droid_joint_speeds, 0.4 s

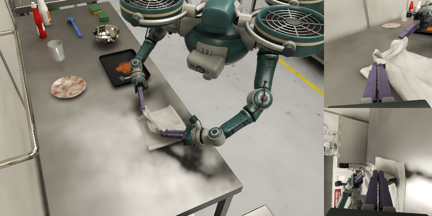R joints -51 29 22 113 121 -36 169, 255 -250 70, 80 49 -34, -26 -23 -94, 2. L joints 47 12 -73 53 132 -47 81, 362 -106 64, -2 -94 -35, -100 2 0, 2. Torso joints 631. Camera 1094 150 977, -67 -24 -70, -35 93 1

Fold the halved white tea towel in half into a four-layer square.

[-0.05, -0.08, 0.26, 0.08, 0.27, -0.81, -0.67, 1.00, 0.11, 0.25, 0.05, 0.16, 0.19, -0.63, -0.29, 1.00, -0.002]
